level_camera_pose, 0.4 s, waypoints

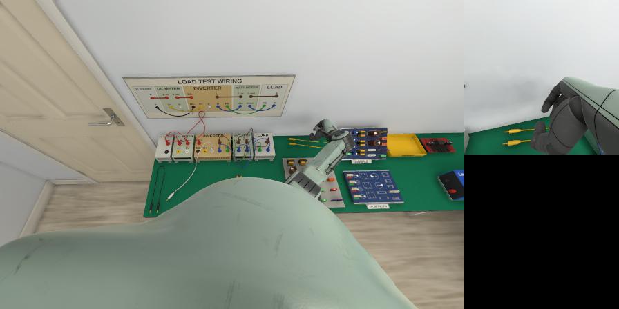R 437 816 579, -30 91 29, 57 -8 82, 11, tips 22 35 128, 23 77 130, 8 53 90, -14 48 80. Base. Head 15 61. Camera 1001, 0 88 48, 100 0 0
R609704395470591529557492582011t500500500i500500500m500500500r500500500 B500500500 E500500

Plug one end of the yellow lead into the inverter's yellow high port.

R609730395470591529557492582011r500501499 E501500
